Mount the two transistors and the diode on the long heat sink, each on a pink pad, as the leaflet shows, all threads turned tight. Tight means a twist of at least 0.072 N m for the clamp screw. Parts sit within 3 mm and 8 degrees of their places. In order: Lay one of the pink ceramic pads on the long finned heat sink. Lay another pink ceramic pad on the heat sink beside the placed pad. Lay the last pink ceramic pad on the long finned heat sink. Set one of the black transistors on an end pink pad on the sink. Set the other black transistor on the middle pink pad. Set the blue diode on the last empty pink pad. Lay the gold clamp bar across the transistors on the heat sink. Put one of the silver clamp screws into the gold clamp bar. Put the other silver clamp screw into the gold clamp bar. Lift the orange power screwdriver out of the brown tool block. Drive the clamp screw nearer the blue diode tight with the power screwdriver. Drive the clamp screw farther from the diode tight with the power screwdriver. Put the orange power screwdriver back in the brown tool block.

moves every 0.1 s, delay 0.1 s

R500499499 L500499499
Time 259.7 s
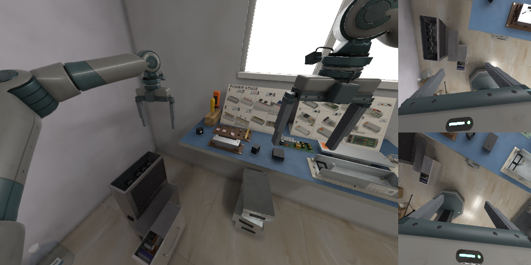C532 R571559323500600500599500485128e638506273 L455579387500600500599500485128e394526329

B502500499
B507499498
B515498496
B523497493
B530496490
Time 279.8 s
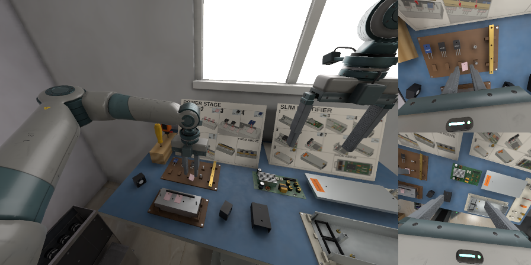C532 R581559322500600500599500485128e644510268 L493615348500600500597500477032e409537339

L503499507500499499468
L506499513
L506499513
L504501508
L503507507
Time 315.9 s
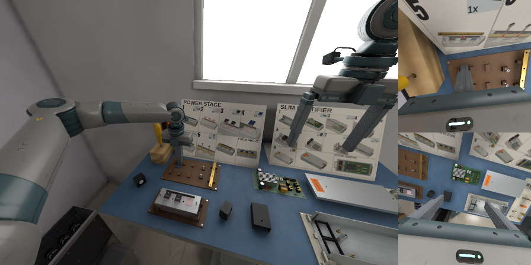C532 R581559322500600500599500485128e644510268 L478622371501600501597499475000e399545337

L499475496e502485498
L498475492
L495484485
L493494479
L493498481500500500530
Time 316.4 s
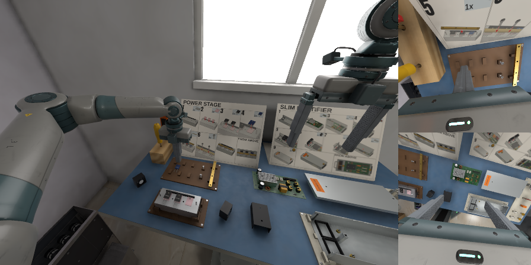C532 R581559322500600500599500485128e644510268 L476615366501600501597499475000e396540335

L496500487
hold
hold
hold
hold
L500506499500499501500
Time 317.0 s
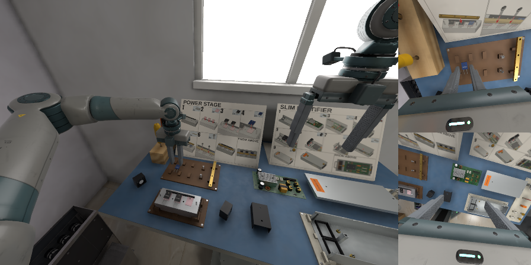C532 R581559322500600500599500485128e644510268 L475615363501600501597499475030e395540334

L500514500499499501500
L500519500
L500518500
L500511499
hold
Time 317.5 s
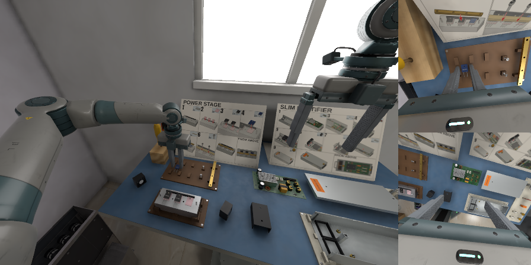C532 R581559322500600500599500485128e644510268 L476622363500600499597500476030e396544335

L499501499
hold
L499500499500500500484
hold
L500499499
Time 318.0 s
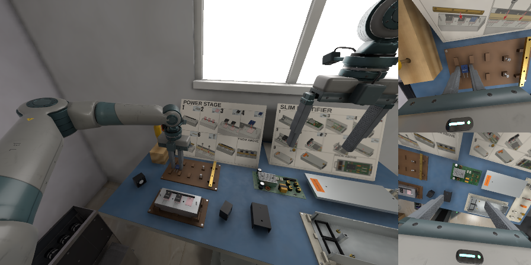C532 R581559322500600500599500485128e644510268 L475622363500600500597500476019e396544335

hold
L500497499
L500488499500500500492
L501477497
L503464489
L507458478e502474495
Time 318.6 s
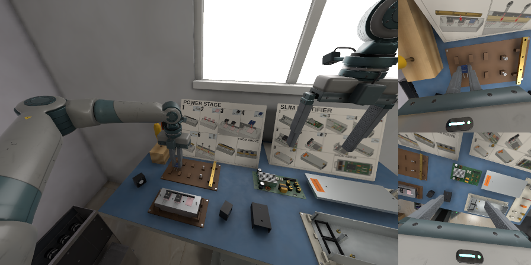C532 R581559322500600500599500485128e644510268 L476617362500600499597500476019e396541335

L513463463
L517474451
L520485442
L521491439
L522494438
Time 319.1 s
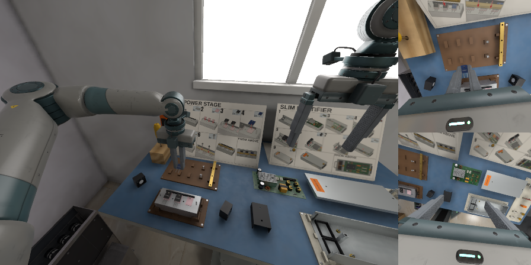C532 R581559322500600500599500485128e644510268 L483606344499600500597501476019e399532334

L522496438e523485505
L522498440
L520502444
L516508455
L511514468
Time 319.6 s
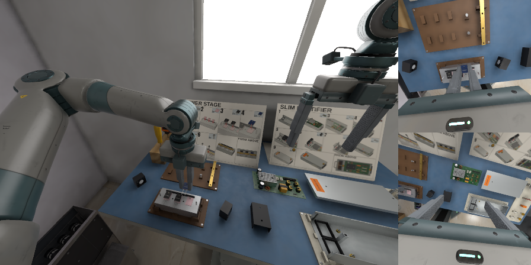C532 R581559322500600500599500485128e644510268 L491606321499600500597501476019e409526337

L506512482
L502507491
hold
L499500498
hold
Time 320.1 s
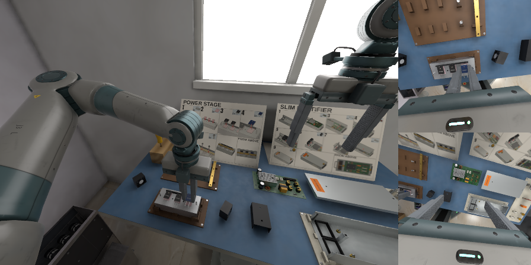C532 R581559322500600500599500485128e644510268 L493609316500600499597500476019e412527338

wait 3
L499500499501501500500
L500502499
L500504499
L500506499
L499506499
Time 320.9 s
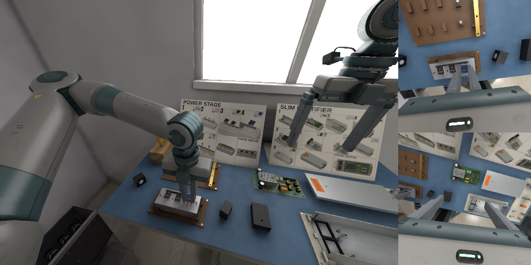C532 R581559322500600500599500485128e644510268 L493610316499600500597501476019e413528338

L499507499
L499506500
L499505500
hold
hold
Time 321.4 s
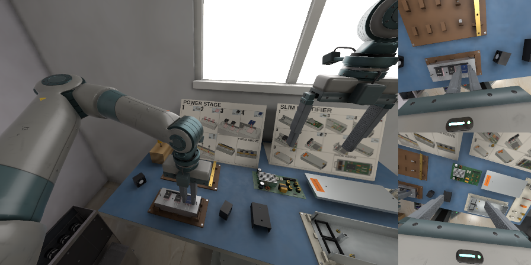C532 R581559322500600500599500485128e644510268 L493613316500600500597500475019e413530339

L499500499501500499510
L499500499500500499504
hold
L499495499500500500500
L499489500
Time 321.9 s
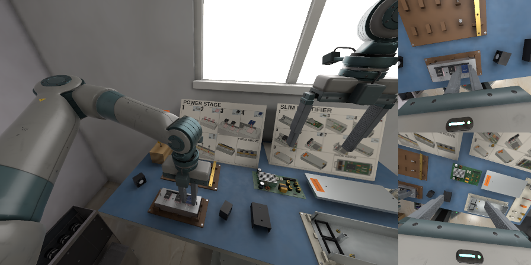C532 R581559322500600500599500485128e644510268 L493613316500600500597500475023e412530339

L500481502
L502475505
L510479517
L520487532
L529497546e522505508
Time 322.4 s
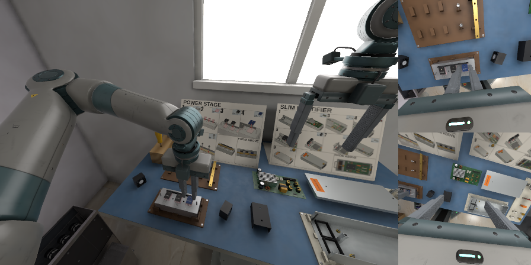C532 R581558322500600500599500485128e644510268 L494606318500600500597500476023e412526337

L533503553
L534506556
L534507556
L533509555
L532511553
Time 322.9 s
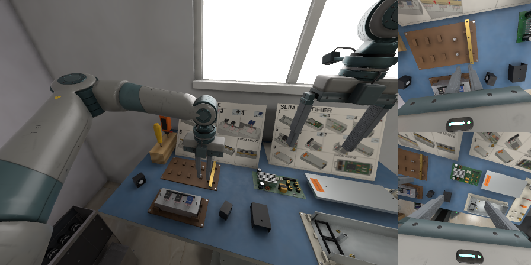C532 R581559322500600500599500485128e644510268 L507607339500600499597500476023e422530341

L526516543e529515508
L519520531
L510518517
L504511508
hold
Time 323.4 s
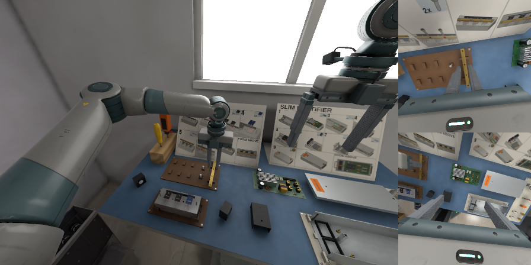C532 R581559322500600500599500485128e644510268 L517613356500600499597500475023e433536344

hold
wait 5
L498499499
hold
hold
hold
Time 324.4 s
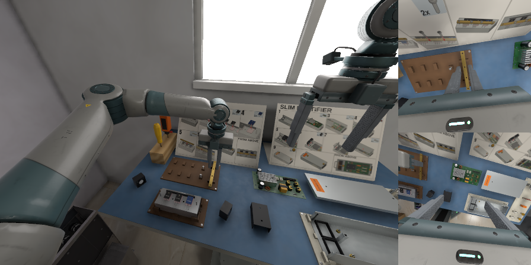C532 R581559322500600500599500485128e644510268 L517614356500600500597500475023e433537345

L499504499
L499509499
L499513499
L499512499
L499508499
L499504498500500500477
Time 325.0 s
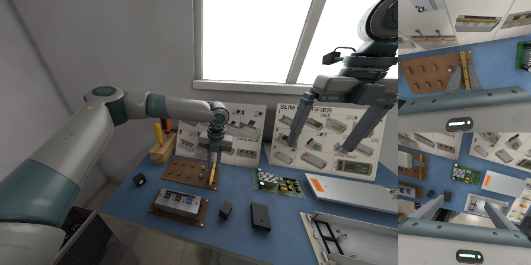C532 R581559322500600500599500485128e644510268 L517618356500600500597500476023e434539345

hold
hold
hold
L499498499
L499488499
L498476498
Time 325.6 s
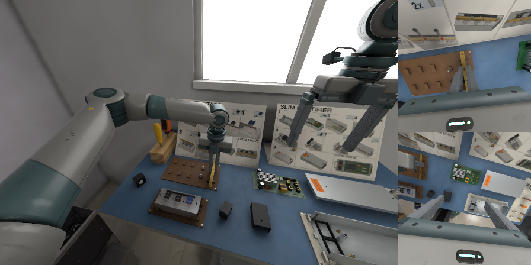C532 R581559322500600500599500485128e644510268 L517619356500600500597500475011e434539345

L493462491
L487456483500502500500e486474492
L483463478500511500500e482478492
L482476476500523500500
L480489474499532500500
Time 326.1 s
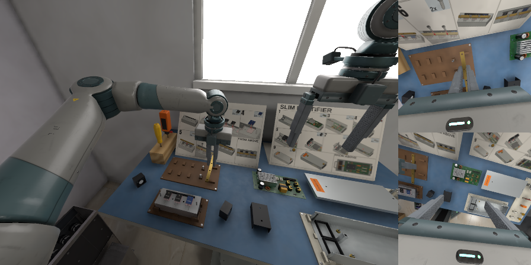C532 R581559322500600500599500485128e644510268 L514605351500600501595500470011e430532343

L478495471499537500500
L472498464499539500500
L468498457500539500500
L465498453500539500500e469502493
L465498453500539501500
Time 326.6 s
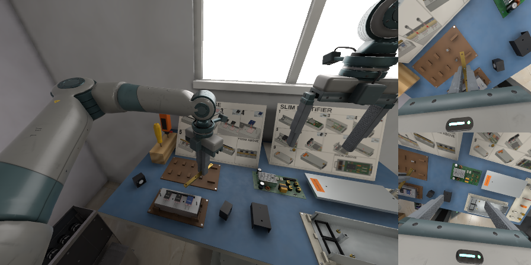C532 R581559322500600500599500485128e644510268 L503603337501600501567500425011e419532341

L469499459499539501500
L475499467499539501500
L482500476499539501500
L486500481499539501500
L488501484499539500500
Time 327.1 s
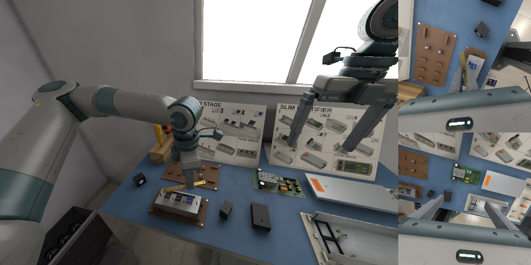C532 R581559322500600500599500485128e644510268 L493603323500600500516500401011e410534339

L489502485500537500500
L488507484500527500500e492510500
L488512484e494506499
L491510487e494506500
L495506492e497504500
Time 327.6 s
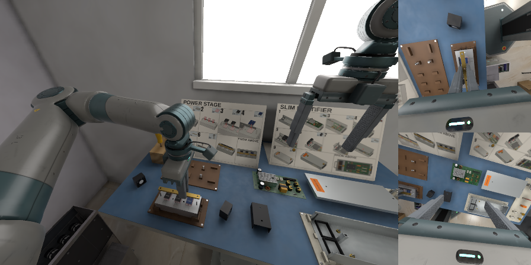C532 R581559322500600500599500485128e644510268 L488606317500600500476500403011e407537339

hold
hold
L499499499
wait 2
L500501500
L501503500
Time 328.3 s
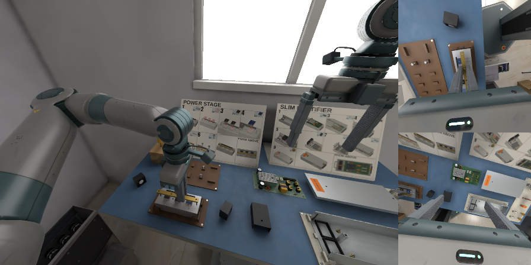C532 R581559322500600500599500485128e644510268 L487607316500600500476500403011e406538339

L501505499
L500506499
L499506499
L499506499
L499506499
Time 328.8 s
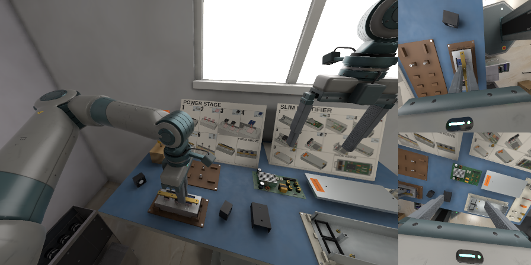C532 R581559322500600500599500485128e644510268 L488609316500600499476499403011e406540339

L500506499
hold
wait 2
L499500499
L499500499501500500510
L499500499501500500505
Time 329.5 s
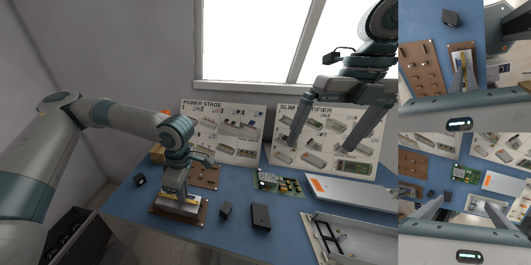C532 R581559322500600500599500485128e644510268 L488611316500600500476500403011e406541340

hold
hold
L499495500
L500484500
L503476508
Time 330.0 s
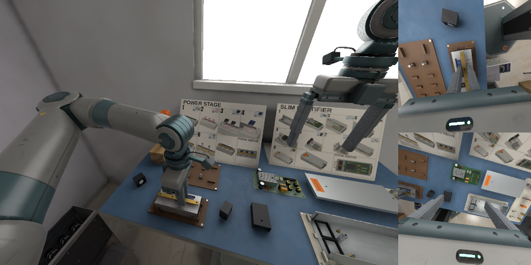C532 R581559322500600500599500485128e644510268 L488611316500600500476500403016e407541340

L512476524
L520484542
L527495555
L528504560500500500503e521509509
L528512559e524512510
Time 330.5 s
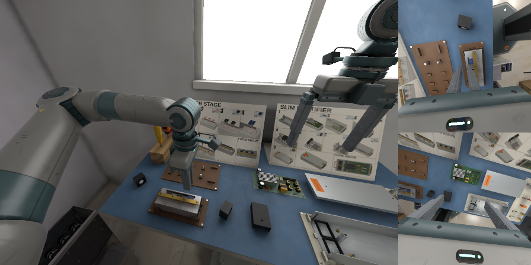C532 R581559322500600500599500485128e644510268 L494604330500600500476500403016e411539341

L524518552
L518524538502500499500
L511524524
L505518511
hold
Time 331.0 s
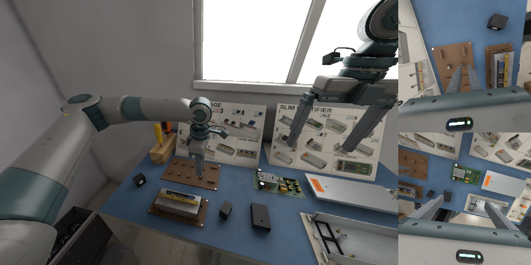C532 R581559322500600500599500485128e644510268 L502611347500600499476499403019e418544343

hold
hold
hold
L499505499500500500500
L499509499499500500500
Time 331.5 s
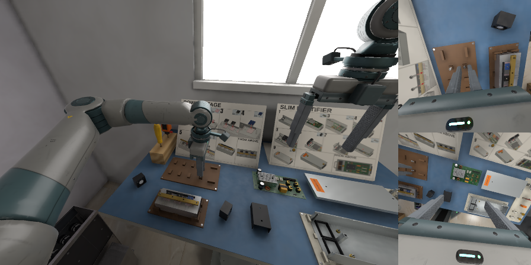C532 R581559322500600500599500485128e644510268 L503614348500600501476501403019e418546344

L499513498
L499511499
L499508499
hold
hold
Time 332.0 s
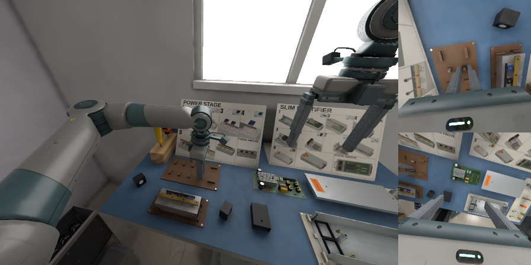C532 R581559322500600500599500485128e644510268 L503618348500600500476500403019e418549344

hold
L499499499500500500480
hold
hold
hold
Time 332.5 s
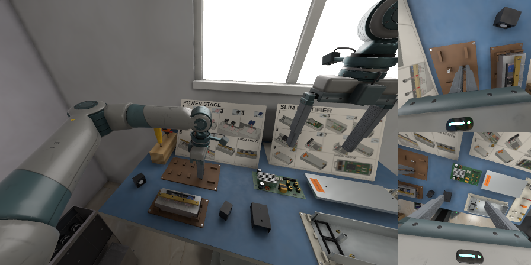C532 R581559322500600500599500485128e644510268 L503618348500600500476500403008e418549344

L499493499
L499483499
L496471495
L490461488e492476494
L481460477
L472468466
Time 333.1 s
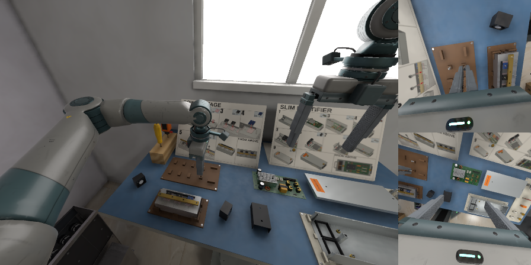C532 R581559322500600500599500485128e644510268 L501609346500600500476500403008e415542342

L464479457
L460488453
L459493452
L460497453e466496485
L465502459e471497486
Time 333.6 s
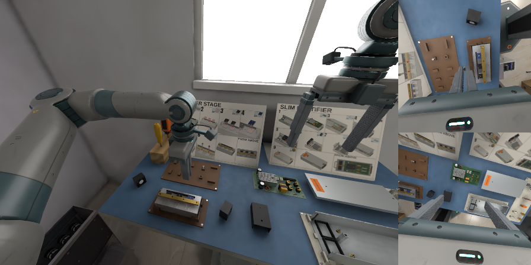C532 R581559322500600500599500485128e644510268 L487602329501600501476501403008e401538337

L473508467
L483511478
L491508488
hold
hold
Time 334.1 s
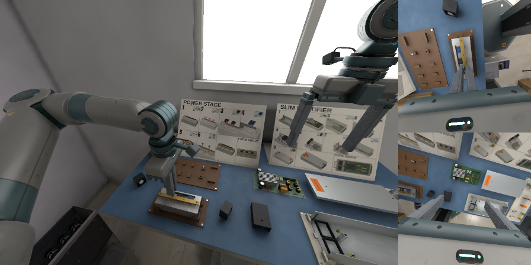C532 R581559322500600500599500485128e644510268 L478604319500600500476500403008e395538334

hold
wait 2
L500500500
L500502500501500500500
L500503501
L500504500
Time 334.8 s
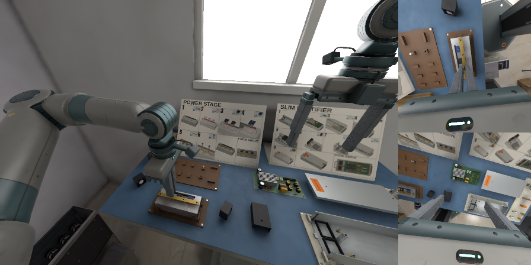C532 R581559322500600500599500485128e644510268 L478605319500600500476500403008e395538334

L499503499
L499502497
hold
L499500498
L499501499
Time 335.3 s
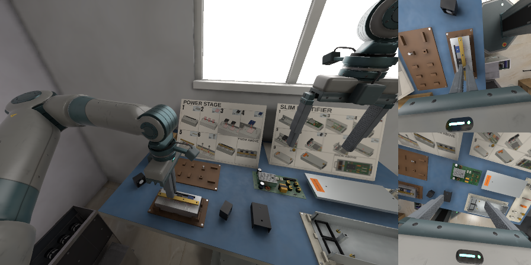C532 R581559322500600500599500485128e644510268 L478606318500600500476500403008e395539334

L500503500
L500505500
L500507499
L499507499
L499507499
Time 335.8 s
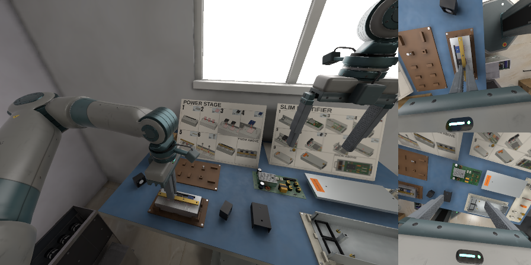C532 R581559322500600500599500485128e644510268 L478608318500600500476500403008e395540334

hold
L500502499
hold
hold
L500500499500500500510
L500500499500500500508
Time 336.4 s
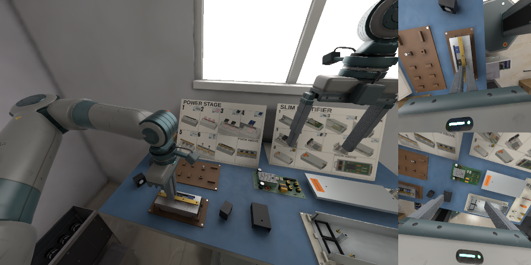C532 R581559322500600500599500485128e644510268 L478610319500600500476500403016e395542335

hold
hold
L499495499
L499485499
L503478506
L513478520
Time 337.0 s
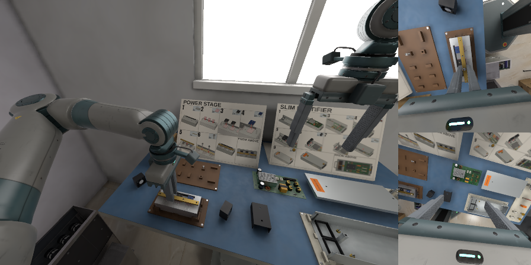C532 R581559322500600500599500485128e644510268 L478607318500600500476500403016e395540334

L522484533
L530493544
L533500549
L534505551e533505514
L534506551
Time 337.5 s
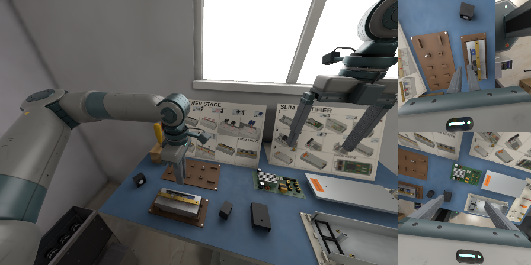C532 R581559322500600500599500485128e644510268 L488603334500600499476499403016e405540339

L535506551
L534508550501500499504
L532513547
L526519539
L518523527
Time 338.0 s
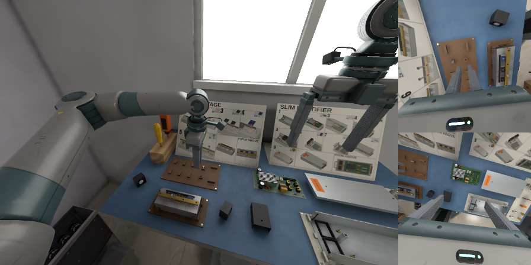C532 R581559322500600500599500485128e644510268 L501606353500600499476499403020e417542343

L510521515
L504514507
hold
L499501500501500500500
hold
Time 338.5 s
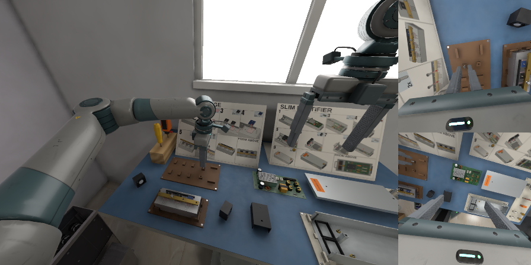C532 R581558322500600500599500485128e644510268 L506613360500600500476500403020e422547345

hold
L499504499
L499509499
L499513498
L499512499e501506501
